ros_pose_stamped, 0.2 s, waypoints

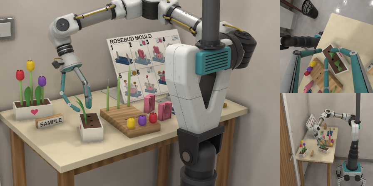R 443 142 125, -52 -2 -85, 84 -14 -52, 37, tips 0 -24 199, 22 12 199, -22 12 200. Camera -847 1065 785, 69 -64 -36, -67 -74 4
pose: {position: {x: 0.4429, y: 0.1421, z: 0.1255}, orientation: {x: -0.725, y: -0.632, z: 0.212, w: 0.172}}
gripper: {position: 0.0369}
thumb: {thumb_x: 0.0000, thumb_y: -0.0244, thumb_z: 0.1991}
index: {index_x: 0.0219, index_y: 0.0124, index_z: 0.1994}
middle: {middle_x: -0.0218, middle_y: 0.0123, middle_z: 0.1999}

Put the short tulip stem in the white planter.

pose: {position: {x: 0.4272, y: 0.1538, z: 0.1534}, orientation: {x: -0.721, y: -0.637, z: 0.212, w: 0.172}}
gripper: {position: 0.0371}
thumb: {thumb_x: 0.0000, thumb_y: -0.0242, thumb_z: 0.1992}
index: {index_x: 0.0221, index_y: 0.0131, index_z: 0.2001}
middle: {middle_x: -0.0212, middle_y: 0.0121, middle_z: 0.1997}
